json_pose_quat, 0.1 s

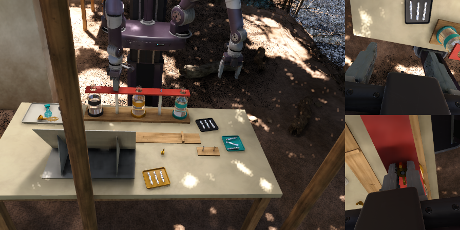R 278 -162 202, 0 0 -100, -99 10 0, 17. L 324 434 338, 0 0 -100, 1 -100 0, 82. Base. Camera 1591 -37 1071, -77 12 -62, 8 99 10
{"right": {"position": [0.278, -0.162, 0.202], "rotation": [0.001, -0.670, 0.742, 0.001], "gripper": 0.017}, "left": {"position": [0.324, 0.434, 0.338], "rotation": [0.002, 1.000, 0.006, -0.001], "gripper": 0.082}, "base": [0.000, 0.000, 0.000]}

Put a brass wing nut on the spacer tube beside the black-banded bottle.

{"right": {"position": [0.278, -0.163, 0.202], "rotation": [0.000, -0.670, 0.742, 0.001], "gripper": 0.046}}
